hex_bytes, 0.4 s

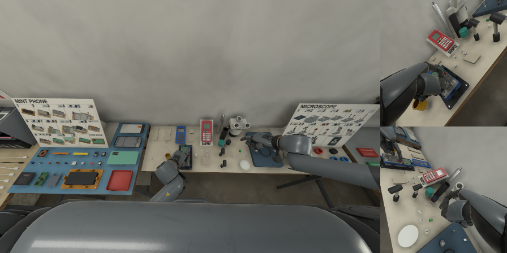R 333 624 290, -1 100 -1, -55 0 84, 0, tips 36 77 94, 30 110 121, 6 40 65, -13 37 60. L -46 714 232, 1 100 1, -31 1 -95, 0, tips 35 -77 95, 30 -111 120, 6 -40 65, -13 -37 59. Base. Camera 757, 0 83 56, 100 0 0

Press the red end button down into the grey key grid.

800800800800800800FFF8008008008008008008008008008008008008027FE7CE800800800FFF8008008007FA80C804800800800800800800800800800
